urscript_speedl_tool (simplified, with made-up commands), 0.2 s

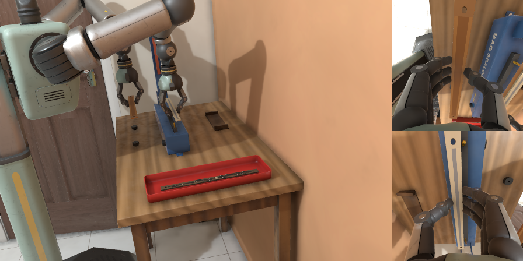R -128 431 1284, 0 100 0, -98 0 -22, 15, tips 0 -17 144, 23 16 146, 0 16 147, -23 16 147. L -318 419 1417, 0 100 -1, 98 0 22, 21, tips 0 21 145, 23 -18 146, 0 -18 146, -23 -18 146. Base. Camera 554, -4 38 92, 100 9 0

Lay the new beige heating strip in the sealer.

right: speedl(in_tool([-0.002, 0.048, 0.002, 0.00, 0.00, -0.04]), a=5)
right: rq_move(254)
right: set_thumb([0.000, 0.000, 0.000])
right: set_index([0.000, 0.000, 0.000])
right: set_middle([0.000, 0.000, 0.000])
right: set_ring([0.000, 0.000, 0.000])
left: speedl(in_tool([0.000, 0.000, 0.000, 0.00, 0.00, 0.00]), a=5)
left: rq_move(242)
left: set_thumb([0.000, 0.000, 0.000])
left: set_index([0.000, 0.000, 0.000])
left: set_middle([0.000, 0.000, 0.000])
left: set_ring([0.000, 0.000, 0.000])
set_base([0.000, 0.000, 0.00])
